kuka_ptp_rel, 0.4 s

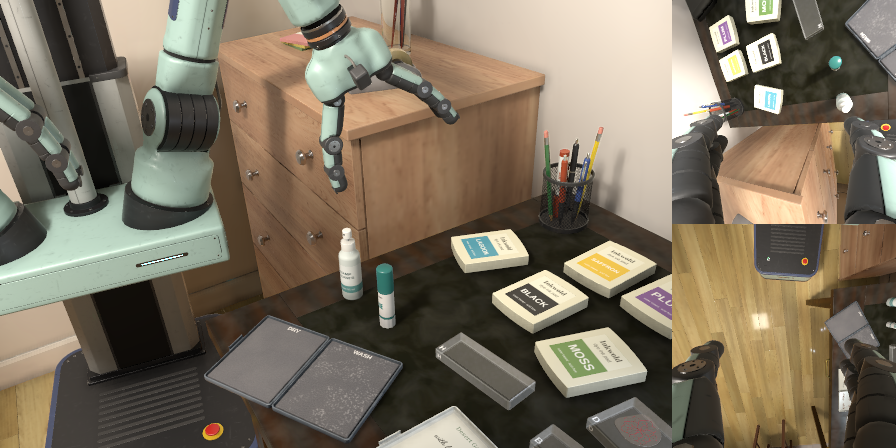R joints -34 30 4 70 -55 113 -88, 532 2 340, 0 0 -100, 0 100 0, 152, tips 0 -92 177, 15 90 178, -15 90 178. L joints 18 0 10 109 -71 85 74, 440 496 244, 0 41 -91, 0 -91 -41, 152, tips 0 92 176, 15 -91 178, -15 -91 178. Torso joints 353. Camera 1187 211 589, -83 22 -51, 30 95 -9

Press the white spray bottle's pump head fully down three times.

L: PTP_REL {A1 -0.53, A2 -0.70, A3 0.39, A4 -2.64, A5 -0.56, A6 3.75, A7 -3.35}
